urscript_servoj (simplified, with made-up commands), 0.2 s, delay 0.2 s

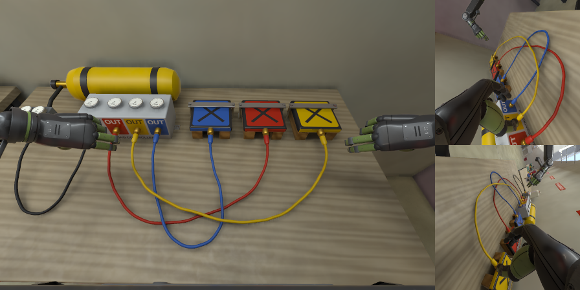R joints -11 68 25 112 105 -76 -87, 393 -372 1016, 49 0 -87, -1 100 0, 48, tips 15 15 124, 24 78 126, 6 79 125, -10 40 66, -21 39 60. L joints 0 96 -9 121 121 -40 -87, 400 300 1013, 49 -1 -87, 1 100 -1, 47, tips 15 -16 124, 23 -78 126, 6 -78 125, -10 -40 66, -21 -39 59. Torso joints 457. Base. Head 0 53. Camera 94 0 1418, 60 0 -80, 0 -100 0
right: servoj([-0.1945, 1.1818, 0.4388, 1.9545, 1.8372, -1.3280, -1.5162])
right: rq_move(128)
right: set_thumb([0.015, 0.015, 0.124])
right: set_index([0.024, 0.078, 0.126])
right: set_middle([0.006, 0.079, 0.125])
right: set_ring([-0.010, 0.040, 0.066])
right: set_little([-0.021, 0.039, 0.060])
left: servoj([-0.0043, 1.6761, -0.1555, 2.1123, 2.1121, -0.7024, -1.5122])
left: rq_move(129)
left: set_thumb([0.015, -0.016, 0.124])
left: set_index([0.023, -0.078, 0.126])
left: set_middle([0.006, -0.078, 0.125])
left: set_ring([-0.010, -0.040, 0.066])
left: set_little([-0.021, -0.039, 0.059])
set_torso([0.457])
set_base([0.000, 0.000, 0.0000])
set_head([0.0009, 0.9261])

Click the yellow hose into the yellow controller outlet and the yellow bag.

right: servoj([-0.2853, 1.1056, 0.6075, 2.0099, 1.8259, -1.4192, -1.5106])
right: set_little([-0.021, 0.039, 0.059])
left: servoj([0.2486, 1.8402, -0.4843, 2.1814, 2.3150, -0.5925, -1.6826])
left: set_thumb([0.015, -0.015, 0.124])
left: set_index([0.023, -0.078, 0.125])
set_torso([0.458])
set_base([0.000, 0.000, -0.0007])
